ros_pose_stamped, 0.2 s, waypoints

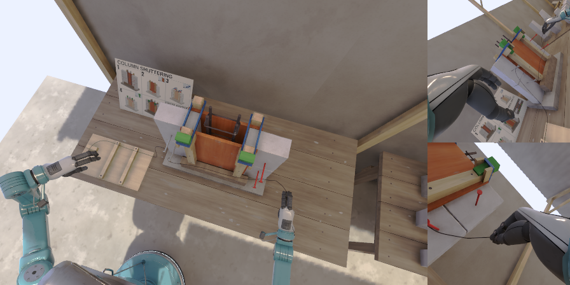R 680 -520 266, 94 3 -34, 33 17 93, 0, tips 13 47 124, 23 46 124, 4 49 127. L 556 236 363, 50 -28 -82, -57 61 -56, 66, tips 15 -6 125, 21 -87 126, 4 -87 126. Base. Camera 460 -259 1203, 35 8 -93, 29 -96 2
right_pose: {position: {x: 0.6800, y: -0.5197, z: 0.2658}, orientation: {x: 0.520, y: 0.631, z: 0.379, w: 0.434}}
right_gripper: {position: 0.0000}
right_thumb: {thumb_x: 0.0132, thumb_y: 0.0469, thumb_z: 0.1243}
right_index: {index_x: 0.0227, index_y: 0.0458, index_z: 0.1242}
right_middle: {middle_x: 0.0041, middle_y: 0.0488, middle_z: 0.1266}
left_pose: {position: {x: 0.5558, y: 0.2358, z: 0.3634}, orientation: {x: -0.375, y: 0.877, z: -0.239, w: 0.182}}
left_gripper: {position: 0.0659}
left_thumb: {thumb_x: 0.0154, thumb_y: -0.0061, thumb_z: 0.1246}
left_index: {index_x: 0.0212, index_y: -0.0871, index_z: 0.1258}
left_middle: {middle_x: 0.0045, middle_y: -0.0869, middle_z: 0.1256}
base: {forward: 0.0000, left: 0.0000, turn_left: 0.000}

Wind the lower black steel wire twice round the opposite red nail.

right_pose: {position: {x: 0.6781, y: -0.5143, z: 0.2723}, orientation: {x: 0.499, y: 0.636, z: 0.375, w: 0.454}}
right_thumb: {thumb_x: 0.0165, thumb_y: 0.0624, thumb_z: 0.1184}
right_index: {index_x: 0.0199, index_y: 0.0377, index_z: 0.1208}
right_middle: {middle_x: 0.0048, middle_y: 0.0415, middle_z: 0.1229}
left_pose: {position: {x: 0.5558, y: 0.2359, z: 0.3633}, orientation: {x: -0.375, y: 0.877, z: -0.239, w: 0.182}}
left_gripper: {position: 0.0662}
left_thumb: {thumb_x: 0.0150, thumb_y: -0.0054, thumb_z: 0.1246}
left_index: {index_x: 0.0212, index_y: -0.0874, index_z: 0.1257}
left_middle: {middle_x: 0.0046, middle_y: -0.0870, middle_z: 0.1256}
